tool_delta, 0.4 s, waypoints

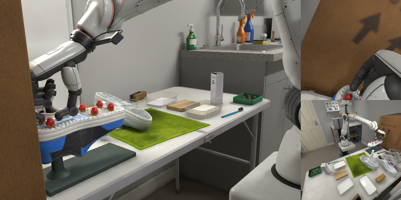R -240 210 651, -10 99 -5, -85 -11 -51, 8, tips 24 45 155, 25 88 157, 9 61 104, -14 56 93, -30 55 83. Base. Camera 1072, -1 24 97, 100 3 0

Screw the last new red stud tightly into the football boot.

R502503500499510432499t500500500i500500500m500500501r500501501l500500501 B500500500
